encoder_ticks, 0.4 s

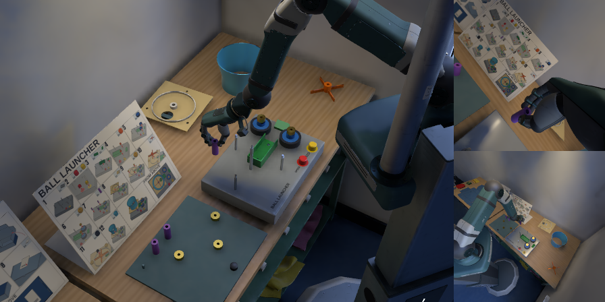R joints -49 56 111 -24 -1, 402 412 1040, 1 0 -100, 65 76 1, 11, tips 15 32 124, 24 58 125, 6 59 125. Torso joints 941. Base. Camera -683 785 2249, 63 -24 -74, -35 -94 0
1493,2683,3309,1773,2040,11,15,32,124,24,58,125,6,59,125,941,0,0,2048

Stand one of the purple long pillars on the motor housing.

1611,2681,3333,1754,2036,0,17,44,121,23,53,123,6,52,122,941,0,0,2048
